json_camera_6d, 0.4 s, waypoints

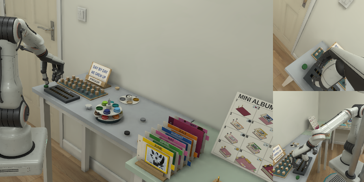R -506 -65 1840, -6 92 39, 49 -31 82, 42, tips 22 34 177, 34 98 178, 9 98 178, -14 57 94, -30 55 84. Base. Camera 1595, 8 -91 -40
{"arm": {"position": [-0.506, -0.065, 1.840], "rotation": [-0.871, -0.242, 0.428, 0.487, -0.310, 0.816], "gripper": 0.042, "thumb": [0.022, 0.034, 0.177], "index": [0.034, 0.098, 0.178], "middle": [0.009, 0.098, 0.178], "ring": [-0.014, 0.057, 0.094], "little": [-0.030, 0.055, 0.084]}, "base": [0.000, 0.000, 0.000]}

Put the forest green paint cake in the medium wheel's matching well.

{"arm": {"position": [-0.549, -0.058, 1.882], "rotation": [-0.936, -0.206, 0.286, 0.343, -0.353, 0.870], "gripper": 0.042, "thumb": [0.022, 0.035, 0.177], "index": [0.034, 0.098, 0.178], "middle": [0.009, 0.099, 0.177], "ring": [-0.014, 0.058, 0.093], "little": [-0.031, 0.056, 0.084]}, "base": [0.000, 0.000, 0.000]}
